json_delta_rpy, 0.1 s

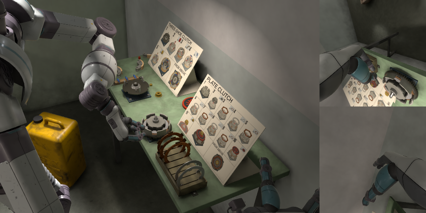R 700 -599 1232, 66 74 11, 74 -62 -24, 119, tips 21 -14 152, 30 130 154, 6 130 155. L 456 -23 943, 85 21 -48, 7 87 50, 0, tips 22 -44 153, 24 -72 155, 9 -54 93. Camera 264 -1004 1827, 21 77 -61, 96 -26 0

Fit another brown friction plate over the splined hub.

{"left": {"position": {"x": 1.2, "y": -7.0, "z": 2.5}, "rotation": {"roll": -3.9, "pitch": 0.1, "yaw": 1.7}}}
